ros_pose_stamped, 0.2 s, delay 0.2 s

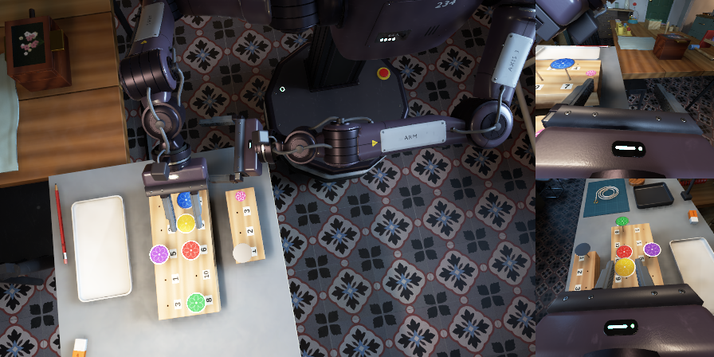R 424 -489 104, 82 -3 -58, -4 -100 0, 37. L 273 -440 52, -17 -95 -25, -98 18 -2, 110. Camera 531 -357 943, -19 4 -98, 17 99 1
right_pose: {position: {x: 0.4239, y: -0.4894, z: 0.1036}, orientation: {x: 0.887, y: -0.018, z: 0.461, w: 0.007}}
right_gripper: {position: 0.0367}
left_pose: {position: {x: 0.2735, y: -0.4396, z: 0.0516}, orientation: {x: 0.502, y: -0.609, z: 0.399, w: 0.466}}
left_gripper: {position: 0.1100}

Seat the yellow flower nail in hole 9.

right_pose: {position: {x: 0.4241, y: -0.4889, z: 0.0808}, orientation: {x: 0.887, y: -0.017, z: 0.461, w: 0.007}}
right_gripper: {position: 0.0267}
left_pose: {position: {x: 0.2738, y: -0.4392, z: 0.0457}, orientation: {x: 0.510, y: -0.609, z: 0.390, w: 0.466}}
